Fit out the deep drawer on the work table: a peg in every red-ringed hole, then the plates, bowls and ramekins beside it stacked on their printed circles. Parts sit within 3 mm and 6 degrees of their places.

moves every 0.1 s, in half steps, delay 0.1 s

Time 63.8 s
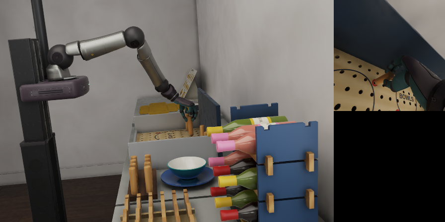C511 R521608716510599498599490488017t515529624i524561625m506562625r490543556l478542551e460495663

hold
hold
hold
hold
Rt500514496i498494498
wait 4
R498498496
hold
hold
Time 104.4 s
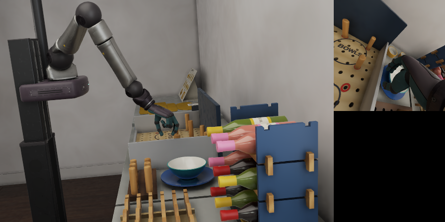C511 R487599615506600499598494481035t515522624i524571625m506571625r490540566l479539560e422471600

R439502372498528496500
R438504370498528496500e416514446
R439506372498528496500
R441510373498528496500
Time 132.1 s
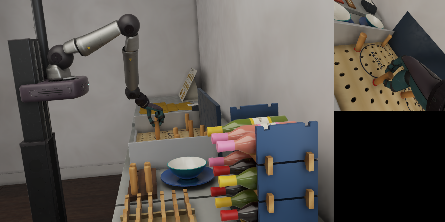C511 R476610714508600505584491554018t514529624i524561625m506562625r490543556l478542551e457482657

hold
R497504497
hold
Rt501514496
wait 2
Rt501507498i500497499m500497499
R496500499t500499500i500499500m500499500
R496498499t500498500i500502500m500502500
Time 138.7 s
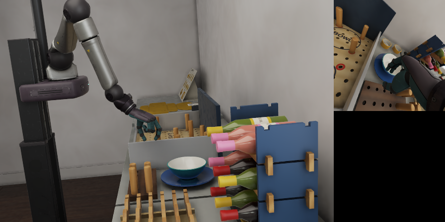C511 R473599602508600498597492479034t515522624i524571626m506572625r490540566l479539560e412467596

R491506357497530497500e452526461
R491512360497528497500e459530465
R491518369499526499500e468536467
R494526393499522499500
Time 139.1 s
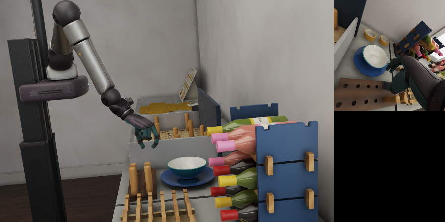C511 R472601576509599496592490462034t515522624i524571626m506572625r490540566l479539560e405472590

R493530422499516499500
R496524455499510499500
hold
hold
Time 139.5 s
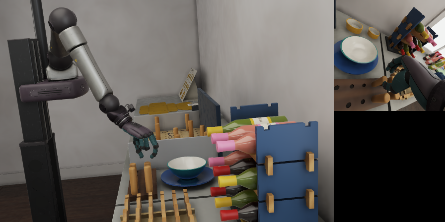C511 R471605566509599495589490455034t515522624i524571626m506572625r490540566l479539560e404477587

hold
hold
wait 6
R499498504
hold
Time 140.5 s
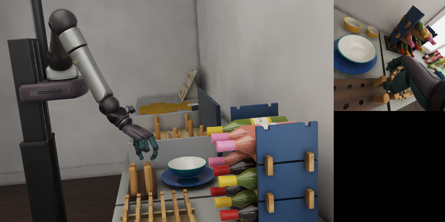C511 R471606566510599495589489455034t515522624i524571626m506572625r490540566l479539560e404478587

hold
hold
R496518504500502500500
R495536506
R496550504
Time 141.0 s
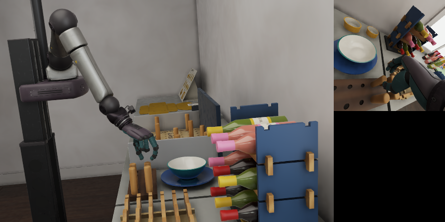C511 R471607566509599495588489455034t515522624i524571626m506572625r490540566l479539560e405479587

R497550503
R497534503
hold
R497506503500500500500
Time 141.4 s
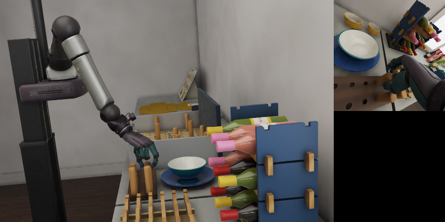C511 R471614566509599495588489454034t515522624i524571626m506572625r490540566l479539560e406485585

hold
hold
hold
Rt500505500i499494500m500495500
R499500501
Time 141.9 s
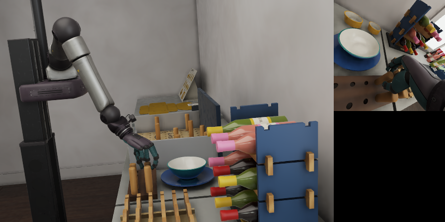C511 R471615567509599495588490454032t515523624i524570626m506571625r490540566l479539560e407485585

Rt500505500i500494500m500495500
R499502501t500504500i500494500m500495500
Rt500504500i500494500m500495500
R499502501t500504500i500494500m500495500
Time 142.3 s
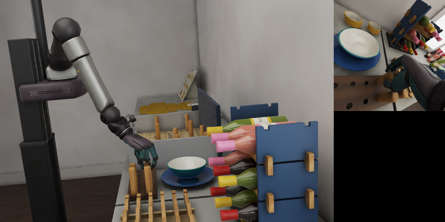C511 R471615566509599495588490454021t515528624i524563626m506565625r490540566l479539560e407486585

R499500501t500502499i500498499m500499499
R499498501t501508497i499496498m500498498r500501498l500501499
R499492501t501514496i499495498m500495498r500500497l501500497
R499486501t501515496i499494498m500494498r500500497l501500497
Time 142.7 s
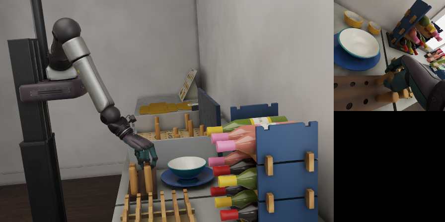C511 R471615566509599495588490454019t515529624i524561625m506564625r490540565l479539559e407486585

R499472501i499493498r500500497l501501497
R497458503m499493498r500500497l501500497
R496434504r500500497l500500498
R497410509r500500497l500500498
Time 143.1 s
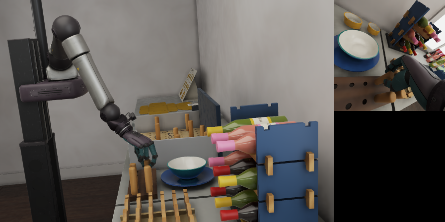C511 R471611566509599495588490454017t515530624i524561625m506563625r490540561l479539555e406480586

R499388524
R503378544r500501497l500501498
R504382572
R504396595
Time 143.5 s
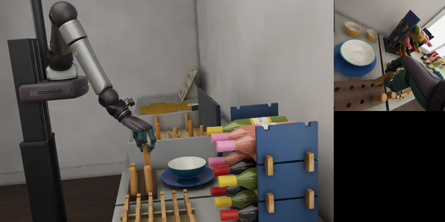C511 R471594570509599495588489454017t515530624i524561625m506563625r490541558l479540553e404463595

R507416616m500493497r499501499l500501499
R507436630
R507454638e543438595
R509466643r500501499l500501499
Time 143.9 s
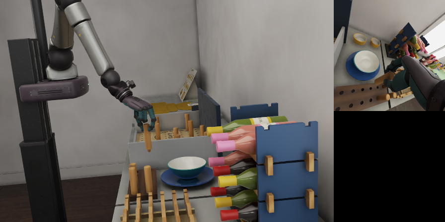C511 R473580592510599495588489454017t515530624i524561625m506563625r490541557l478541552e410449610

R508478644
R509486645
R508492647
R508498647
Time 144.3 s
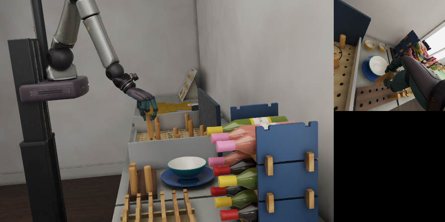C511 R474577612510599495588489454017t515530624i524561625m506563625r490542556l478542551e419444626

R508502647
R508506647e552502585
R508512644501498501500
R506520643
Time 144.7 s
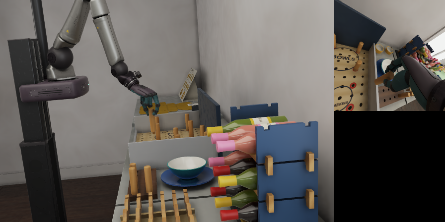C511 R476578639509599495588489454017t515530624i524561625m506563625r490542556l478542551e427444640

R507532641
R507546636
R505570620
R503590599
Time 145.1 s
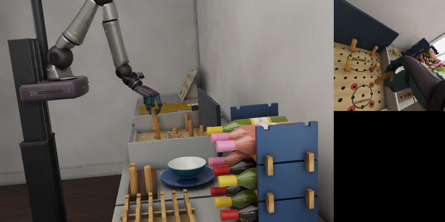C511 R477583659509600496589490455017t515530624i524561625m506563625r490542556l478542551e438451653

R502604565
R501608534e578616519
R499598513e562604506
R499580501e545586501
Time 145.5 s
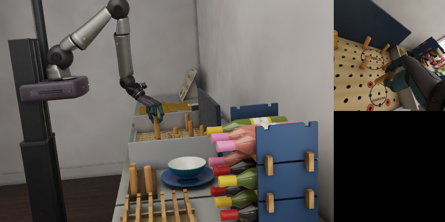C511 R478602669508600496589490455017t515530624i524561625m506563625r490542556l478542551e451468658

R499550499e526556502
Re513528498
hold
hold
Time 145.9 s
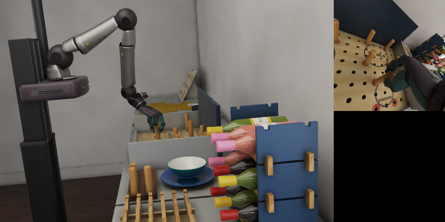C511 R478608669509600496589490455017t515530624i524561625m506563625r490542556l478542551e454475658

hold
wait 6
R498500496
hold
hold
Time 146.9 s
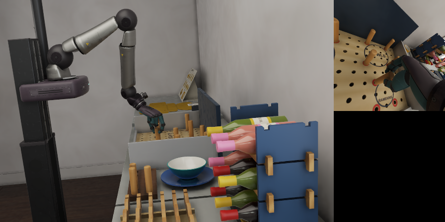C511 R478608669509600496589490455017t515530624i524561625m506563625r490542556l478542551e455475658

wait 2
R499500499
R499502499
R499506499
R499508499
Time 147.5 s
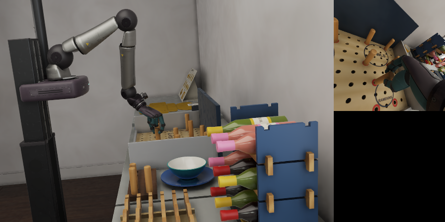C511 R478609669509600496589490455017t515530624i524561625m506563625r490542556l478542551e455476658

R499510499
R499512499
R499510499
R499506499
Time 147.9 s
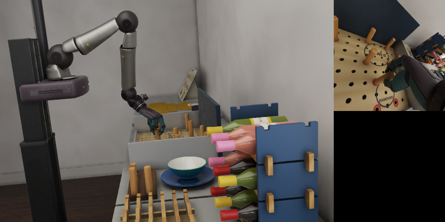C511 R478610669509600496589490455017t515530624i524561625m506563625r490542556l478542551e456478658

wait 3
Rt500506499i499496499m500497499
Rt500499500i500499500m500499500
R497500497t500498500i500502500m500502500
R497496497t500496500i500505500m500504500
R496480496m500504500
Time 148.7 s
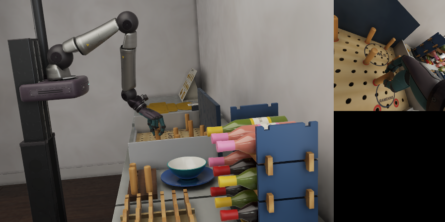C511 R478611669509600496589490455022t515527624i524563625m506565625r490542556l478542551e456478658

R496462496
R497446497t501500500i500503500r500500503l501498502
R497442497t500501500r500499504l500499503
R497456497r500497505l501498506
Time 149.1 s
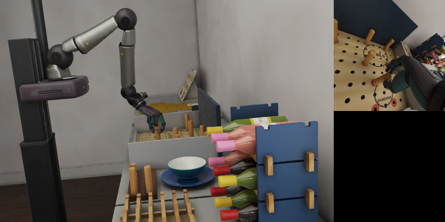C511 R478605669509600496589490455027t515525624i524567625m506568625r490542558l478541552e452471657

Rt499500500r500499505l500500504
Rt500499500r500500504l500500502
Rr500501503l500500502
Rr500500502
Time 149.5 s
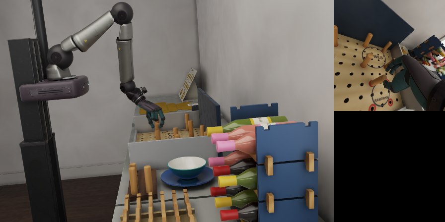C511 R478601668509600496589490455028t515525624i524568625m506568625r490541564l478540557e451468657

Rr500500502
Rt500505500i500495500m501495500l501499502
R497500500500500503500r500500501
R497500500502500504500i500494500m500495500
R499502501503500506500t500504500i500494500m500495500
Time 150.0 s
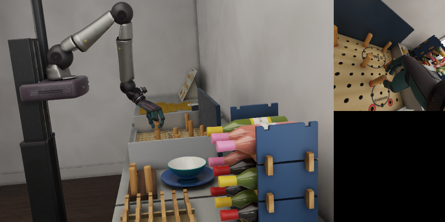C511 R478601668508600496589491455019t515529624i524564626m507563625r490540566l479539559e451467657

R497502500503502506500t500504500i500494500m500495500
R499502499503502506500i499494500m500495500
R497502500503502506500t500504500i499494500m500495500
R497504500503500506500t500504500i500494500m500495500
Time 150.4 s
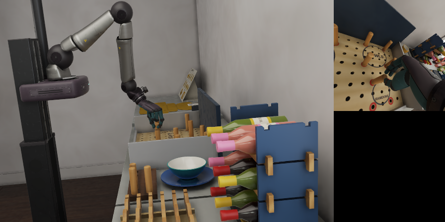C511 R478601669505600497589494454009t515533624i524557626m506558625r490540566l479539560e450467657

R497508500t500504500i500495500m500495500
R497514497t500504500m500495500
R499520499t500504500
R503524500t500504500
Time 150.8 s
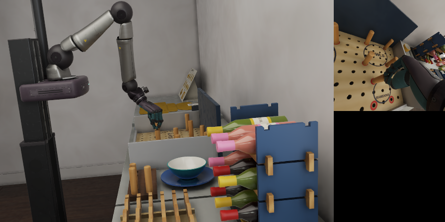C511 R477603669503600498589497454000t515538624i524551626m506551626r490540566l479539560e451468657

R503532500t500505500
R500542500t500504498i500499499m500498499e520542494
R497542500t501509497i499497499m500497499r500500498l500500498
R494534500t501514495i499494498m499493497r500500497
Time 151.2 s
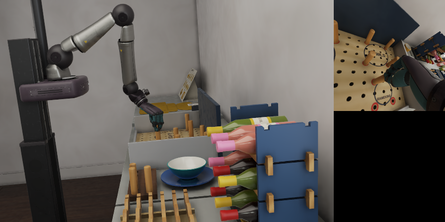C511 R479606669504600498589496454000t515539625i523548625m506549624r490540566l479539560e452471656

R493534499t501509497i500496499m499497499l501500497
Rr500500497
Rr500500497l500501498
hold
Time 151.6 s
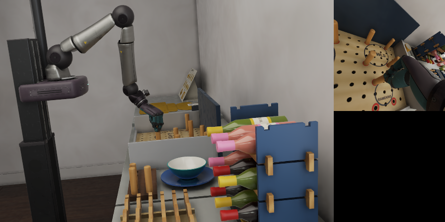C511 R479606669504600498589495454000t515539624i523546624m505546624r490540561l479540555e453472656

hold
R493500499t501507498i500501500m500501500r500501500
R493470496t500497500i501509502m501511502r500500502l500500502
R491460478t500487500i502519502m501519502r500500504l500499504
R487456452500498500500t500483500i500522501m501521501r500499505
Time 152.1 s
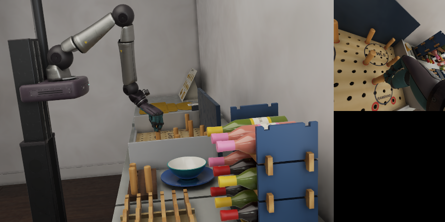C511 R478604668503600498589497454004t515535624i524553626m506556625r490540563l479540557e451468656

R479470423499496499500t500487500i500518499m500515500r500500502l500500502
R476482400499494499500r500500501
R475490386500494497500e473488406
R472494378500494497500i500502500e468494396
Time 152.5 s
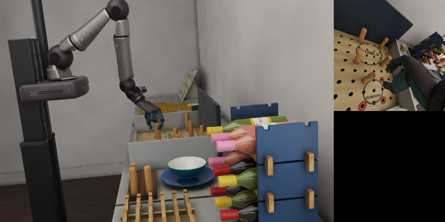C511 R475600654503600498590496456033t515523624i524570625m506571625r490540566l478539559e446464646

R470496374500494497500e461496392
R469496372500494497500e454496397
R469498372499494499500e446498397
R469498369497494497500e439498399
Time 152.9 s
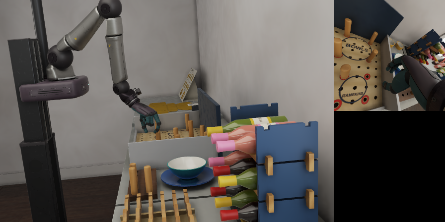C511 R471599631505600498591495460034t515522624i524571626m506571625r490540566l478539559e440463628

R470498368498494496500e432500400
R469498367498494496500e426502403
R467500365500492497500
R467502365500492497500
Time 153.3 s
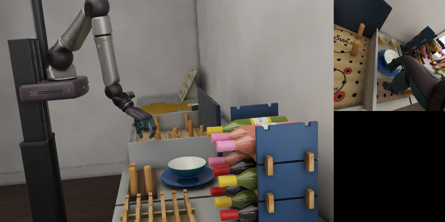C511 R467599613507600497593493463034t515522624i524571626m506571625r490540566l478539559e428463612

R467502365499494499500
R467502365497494497500
R469504367497494497500
R469508367498492496500
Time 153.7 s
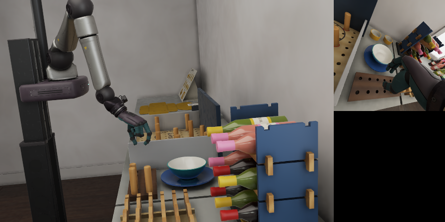C511 R463600590508600497594491466034t515522624i524571626m506571625r490540566l478539559e414464599

R469514369
R471518376500494497500
R474524402499496499500
R481528427499496499500
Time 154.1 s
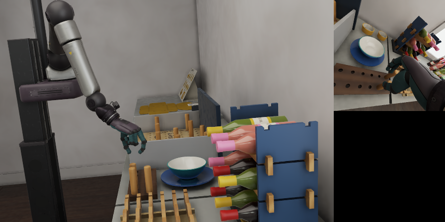C511 R458603570509600497595490470034t515522624i524571626m506571625r490540566l478539559e398471588

R489522459
hold
hold
hold
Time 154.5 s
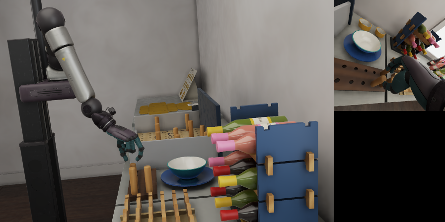C511 R457605565510599497595490471034t515522624i524571626m506571625r490540566l478539559e394476584

R499500501
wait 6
R499498504
R500498506
hold
hold
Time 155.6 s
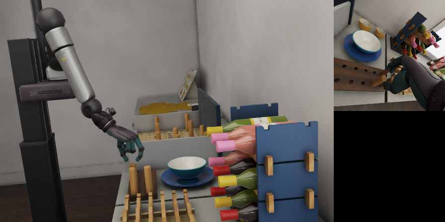C511 R457606565510599497595490471034t515522624i524571626m506571625r490540566l478539559e394476584

hold
R497518503
R496538504
R496552504500502500500e509546484
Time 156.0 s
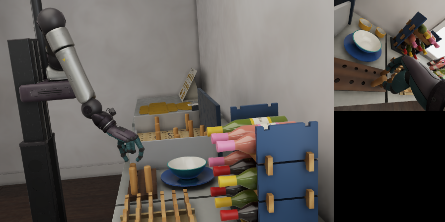C511 R457608566510599497595490471034t515522624i524571626m506571625r490540566l478539559e395478584

R499550501e511546485
R499534501e507532490
Re504518496
hold
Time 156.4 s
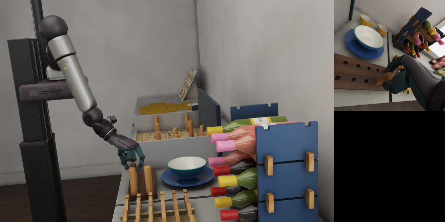C511 R457614566510599497595490470034t515522624i524571626m506571625r490540566l478539559e396483582

hold
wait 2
R499500501t500505500i500494500m500495500
R499502501
Ri500494500m500495500
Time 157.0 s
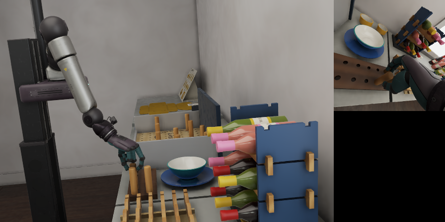C511 R457615566510599497595490470027t515526624i524567626m506568625r490540566l478539559e396484582

R499502501t500504500i500494500m500495500
R499502501i500494500m500495500
Rt500504500i500494500m500495500
Rt500502499i499498499m500499499
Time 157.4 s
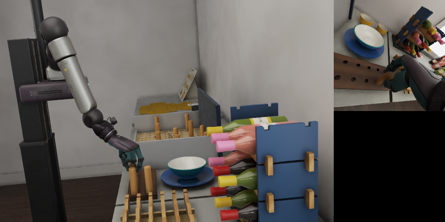C511 R457615566510599497595490470020t515528624i524562626m506564626r490540566l478539559e396484582

R497498503t501508498i499497498m500498498r500500499l501500499
R497494503t501514496i498495497m500495497r500500497l501500497
R500486503t501514496i499493498m500494498
R500474503r500500497
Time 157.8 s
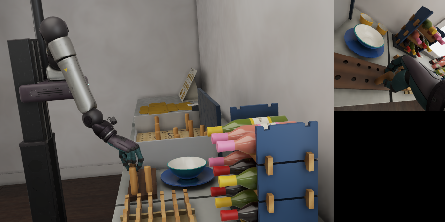C511 R457615566510599497595490470018t515530624i524562625m506563625r490540563l479540557e396484582

R500460503r500500497l500500498
R499434501l500500498
R500410506500498500500r500500497l500501498
R502388518500492500500
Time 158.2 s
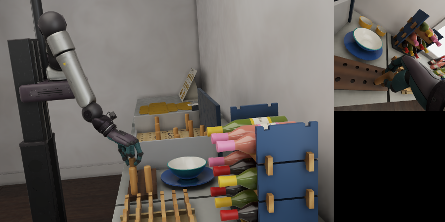C511 R457604566510599497595490470018t515530624i524562625m506563625r490540560l479540554e394476584

R507378537500486500500r500501497l500501498
R513380559500478500500
R520392581500470500500
R526412604500462500500t502513497r499501499l500501498
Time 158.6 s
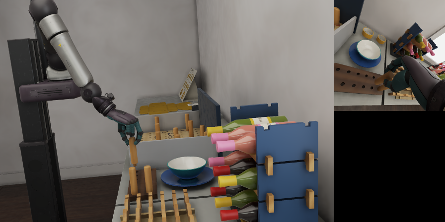C511 R459587574510599498597490480018t515530624i524562625m506563625r491541558l478541553e385462590

R531432616500456500500
R534452625500454500500
R535468629500452500500r500501499
R535482632500452500500
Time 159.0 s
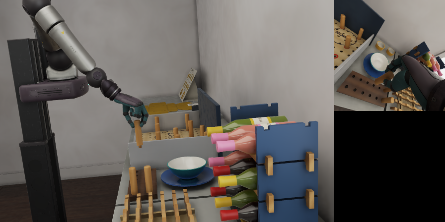C511 R464578592510599500599490505018t515530624i524562625m506563625r490542557l478542551e382457594

R534490633500450500500
R534498630501450501500e569490523
R534504630501450501500e571498520
R534512630500452500500e574508515
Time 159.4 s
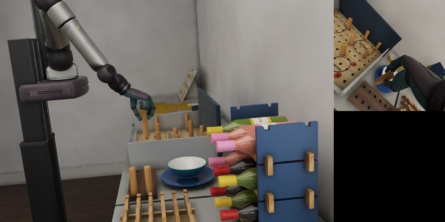C511 R471577616509600503593490535018t515530624i524562625m506563625r490542556l478542551e393454598

R534520630501452499500e580516514
R535532629501452499500e587530510
R534546625500454500500e589548504
R529570609500460500500e584576486
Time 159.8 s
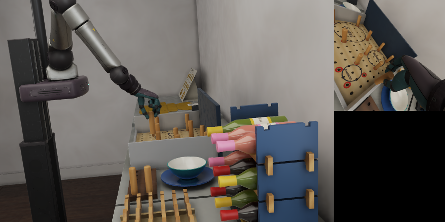C511 R477583637508600505581490558018t515530624i524562625m506563625r490542556l478542551e407458600

R521594588500466500500e574604471
R513606556e549624453
R505608530e525628447
R500594511500496500500e508620450
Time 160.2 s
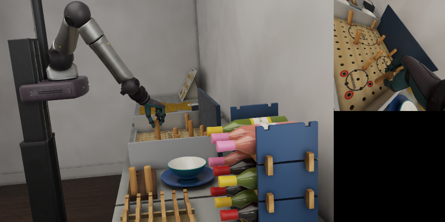C511 R479600646507600506573490567018t515530624i524562625m506563625r490542556l478542551e417476594

R497576503e497598459
R499548501e496564475
Re494534486
hold
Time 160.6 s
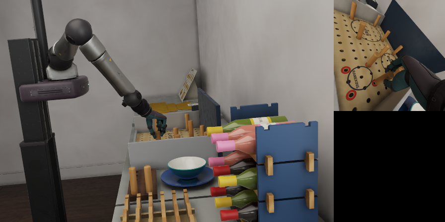C511 R479608646507600506573490568018t515530624i524562625m506563625r490542556l478542551e416488589

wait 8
R497500500
hold
hold
R497500500
